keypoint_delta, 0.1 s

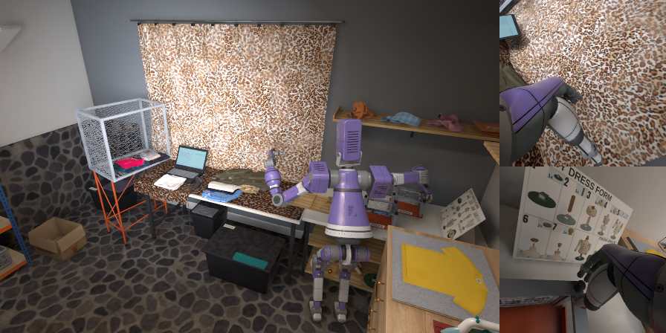R 1320 1184 1903, 0 100 0, 52 0 -85, 32, tips 15 24 124, 24 71 125, 6 71 125, -10 41 64. L 241 919 2192, 77 2 64, 64 0 -77, 96, tips 15 12 123, 21 -106 124, 4 -106 125, -13 -107 122. Base. Camera 1340, 0 43 90, 100 -1 0

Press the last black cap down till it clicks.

R500500500502500496498500504t500499500i500499500m500500500r500499502 L500500500500500500500500500m500500500 B500500500
